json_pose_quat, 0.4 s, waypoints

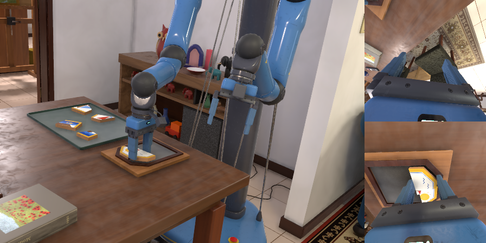R 579 -17 44, 0 0 -100, 100 1 0, 57. L 525 249 203, 34 3 -94, -48 87 -15, 94. Base. Camera 1420 685 558, -78 -52 -34, -58 81 10
{"right": {"position": [0.579, -0.017, 0.044], "rotation": [0.001, -0.703, -0.711, 0.001], "gripper": 0.057}, "left": {"position": [0.525, 0.249, 0.203], "rotation": [0.168, -0.256, 0.952, -0.031], "gripper": 0.094}, "base": [0.000, 0.000, 0.000]}

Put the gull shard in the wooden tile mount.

{"right": {"position": [0.583, -0.016, 0.036], "gripper": 0.046}, "left": {"position": [0.524, 0.249, 0.203]}}
